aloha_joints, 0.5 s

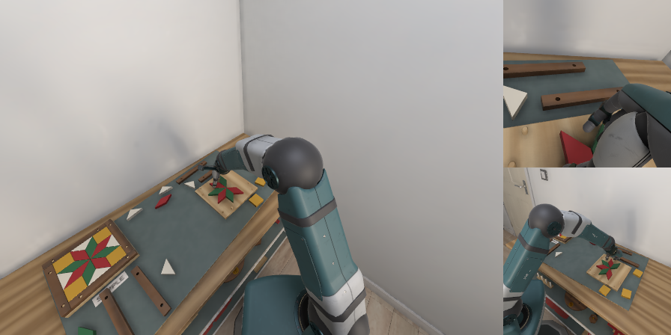R joints -36 31 101 15 34, 532 382 66, -18 29 -94, 98 15 -14, 30, tips 15 16 124, 15 78 126, 6 43 74. Torso joints 546. Base. Camera 21 177 680, 71 4 -71, 6 -100 0
[-0.629, 0.538, 1.761, 0.264, 0.599, 0.31, 0.015, 0.016, 0.124, 0.015, 0.078, 0.126, 0.006, 0.043, 0.074, 0.546, 0.000, 0.000, 0.000]

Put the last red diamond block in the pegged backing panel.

[-0.810, 0.644, 1.549, 0.319, 0.480, 0.32, 0.015, 0.015, 0.124, 0.015, 0.078, 0.126, 0.006, 0.043, 0.073, 0.546, 0.000, 0.000, 0.000]
